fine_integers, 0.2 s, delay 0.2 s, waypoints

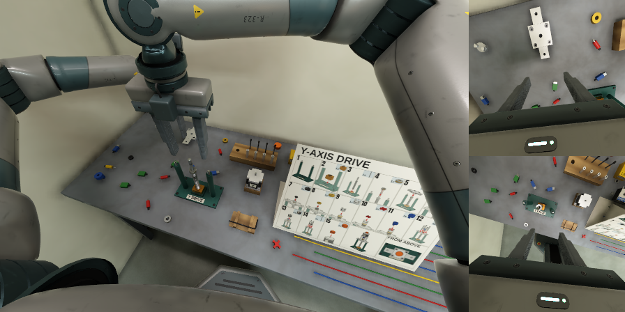R 381 158 1095, 1 0 -100, 0 -100 0, 60. L 634 346 900, -2 -1 -100, -21 -98 1, 85. Base. Head 9 50. Camera 132 14 1397, 63 10 -77, 15 -99 0
38064,15776,109515,-31397,23,-126,6047,63404,34551,90028,31163,-3367,-263,8494,0,0,0,1513,8721

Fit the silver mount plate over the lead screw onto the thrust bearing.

31733,11396,116942,-31411,8,22,6047,73641,32757,84281,31218,-3241,-7,8494,-30,1,0,1513,8697
